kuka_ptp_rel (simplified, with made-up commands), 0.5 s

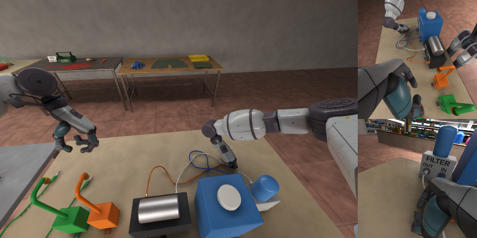R joints 88 45 -115 95 91 -98 -128, 507 -363 850, 6 -38 -92, -99 -14 -1, 3, tips 24 41 133, 27 75 135, 9 54 92. L joints 113 71 -106 115 115 -84 -29, 448 337 1145, -40 32 -86, -14 90 41, 10, tips 24 -37 133, 26 -80 135, 9 -54 93. Torso joints 559. Base. Camera 125 -10 1548, 75 -9 -65, -11 -99 0

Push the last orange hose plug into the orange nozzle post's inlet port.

R: PTP_REL {A1 -0.77, A2 -0.42, A3 0.01, A4 -0.88, A5 -0.37, A6 0.49, A7 -0.28}
R: GRIP(0.0)
R: SET_thumb({thumb_x 0.2, thumb_y 4.6, thumb_z 0.6})
R: SET_index({index_x 1.2, index_y -5.8, index_z 0.8})
R: SET_middle({middle_x -0.3, middle_y -0.1, middle_z 0.0})
L: PTP_REL {A1 -0.02, A2 -0.07, A3 -0.01, A4 -0.07, A5 0.01, A6 0.00, A7 -0.01}
